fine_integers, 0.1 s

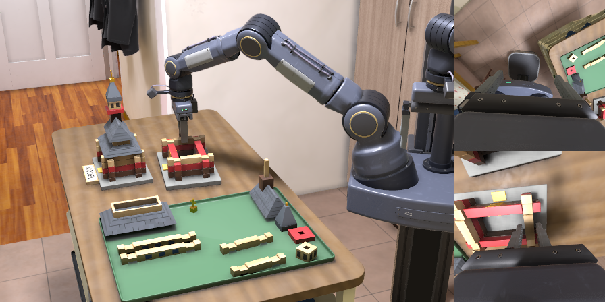R -75 -743 84, 0 0 -100, -89 -45 0, 28. L 372 -58 319, 0 0 -100, 0 -100 0, 110. Base. Camera 1584 -170 838, -88 -23 -42, -25 97 -1
-7478,-74266,8388,-26705,16513,10,2800,37247,-5786,31940,-31395,9,19,11000,0,0,0

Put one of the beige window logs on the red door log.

-5862,-73969,10397,-26694,16507,6,2800,37257,-5758,31937,-31407,9,11,11000,4,-1,3
